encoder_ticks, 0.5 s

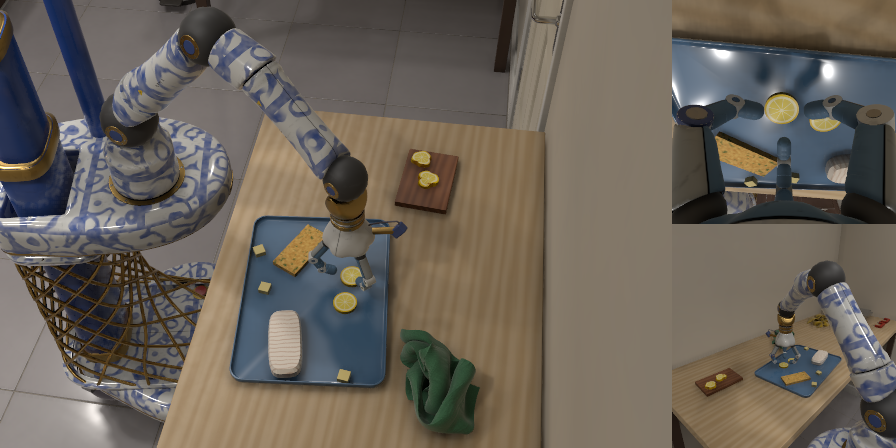R joints 22 34 -18 90 12 56 77, 480 -289 28, 2 -1 -100, -51 -86 0, 49, tips 0 -32 133, 28 16 134, -28 16 133. Torso joints 468. Base. Camera 466 -1212 1274, -1 64 -77, 100 -3 -3
2300,2440,1847,3077,2188,2685,2924,49,0,-32,133,28,16,134,-28,16,133,468,0,0,2048

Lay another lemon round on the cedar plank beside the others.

2300,2456,1848,3070,2190,2684,2928,48,0,-33,133,29,16,134,-28,16,133,468,0,0,2048
